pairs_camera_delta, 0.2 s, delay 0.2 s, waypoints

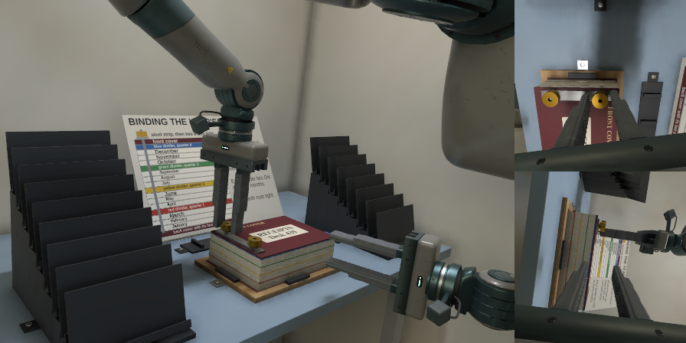R 141 140 784, -83 -19 53, 9 -97 -21, 40. L -57 101 852, -9 97 22, -78 -21 59, 35. Base. Camera 383, 10 -97 -21

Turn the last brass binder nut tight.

R: position x=-1 y=-1 z=+0 rotation rx=+0.6 ry=-0.5 rz=+0.2 | L: position x=+0 y=+0 z=+0 rotation rx=+1.2 ry=-10.9 rz=-2.3 grip=-1 | base forward=+0 left=+0 turn_left=+0.0
